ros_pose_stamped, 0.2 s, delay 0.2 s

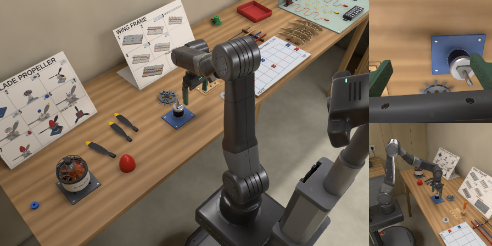R 476 -185 125, 0 0 -100, -5 100 0, 108. Base. Camera -211 548 1068, 48 -47 -75, -70 -72 0
pose: {position: {x: 0.4761, y: -0.1851, z: 0.1251}, orientation: {x: 0.025, y: -1.000, z: 0.000, w: 0.001}}
gripper: {position: 0.1081}
base: {forward: 0.0000, left: 0.0000, turn_left: 0.000}

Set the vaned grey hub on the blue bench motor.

pose: {position: {x: 0.5275, y: -0.1890, z: 0.1417}, orientation: {x: 0.197, y: -0.980, z: -0.001, w: 0.002}}
gripper: {position: 0.0469}
base: {forward: 0.0001, left: 0.0000, turn_left: 0.000}
